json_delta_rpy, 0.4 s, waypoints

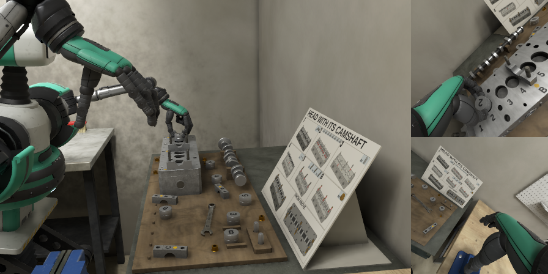R 351 -317 1214, 1 0 -100, 100 1 1, 96, tips 15 -12 123, 21 106 124, 4 106 125, -13 107 122, -28 104 102. L 434 497 976, 0 0 -100, -99 15 0, 28, tips 15 -23 124, 24 -66 126, 6 -67 125, -11 -43 56, -22 -42 51. Base. Camera 465 -941 1341, 5 97 -26, 100 -6 -5

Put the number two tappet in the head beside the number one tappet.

{"right": {"position": {"x": -0.1, "y": -0.1, "z": 0.0}}, "left": {"position": {"x": 0.6, "y": 0.2, "z": -5.2}, "rotation": {"roll": -0.2, "pitch": -0.1, "yaw": 10.5}, "grip": 0.13, "thumb": {"thumb_x": 3.0, "thumb_y": -16.0, "thumb_z": -3.0}, "index": {"index_x": -1.5, "index_y": 9.4, "index_z": -2.4}, "middle": {"middle_x": 0.0, "middle_y": 5.2, "middle_z": -1.8}, "ring": {"ring_x": 0.2, "ring_y": 0.2, "ring_z": 0.3}, "little": {"little_x": 0.4, "little_y": 0.0, "little_z": -0.2}}, "base": {"forward": 0.2, "left": 0.0, "turn_left": 0.0}}
